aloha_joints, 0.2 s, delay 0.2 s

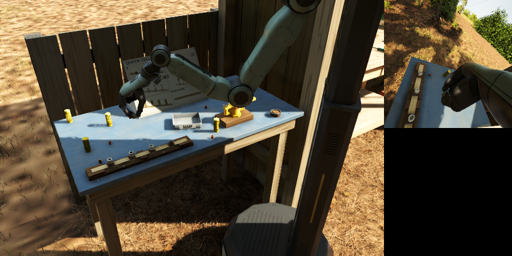R joints -22 21 103 1 -87 -2, 636 254 1030, 0 0 -100, 91 41 0, 10, tips 19 42 148, 30 70 150, 8 71 150, -13 52 68. Torso joints 751. Base. Camera -4 1171 1641, 33 -78 -53, -93 -38 -2
[-0.390, 0.372, 1.793, 0.022, -1.514, -0.032, 0.08, 0.019, 0.042, 0.148, 0.030, 0.070, 0.150, 0.008, 0.071, 0.150, -0.013, 0.052, 0.068, 0.751, 0.000, 0.000, 0.000]

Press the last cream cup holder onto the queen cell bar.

[-0.381, 0.158, 1.967, 0.017, -1.478, -0.036, 0.00, 0.020, 0.053, 0.145, 0.029, 0.065, 0.148, 0.008, 0.064, 0.147, -0.013, 0.052, 0.068, 0.751, 0.000, 0.000, 0.000]
